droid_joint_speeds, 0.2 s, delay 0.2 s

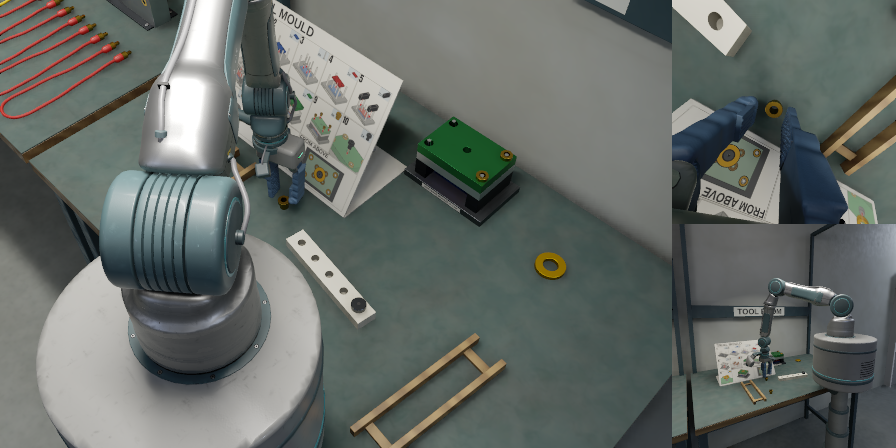R joints -40 68 102 -1 10 22, 414 318 45, 0 -1 -100, -32 95 0, 34. Torso joints 438. Base. Camera -178 -449 1156, 43 44 -79, 71 -70 0

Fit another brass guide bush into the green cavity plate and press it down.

[0.00, 0.11, -0.08, -0.01, -0.03, 0.00, 0.63, 0.000, 0.000, 0.000, 0.00]
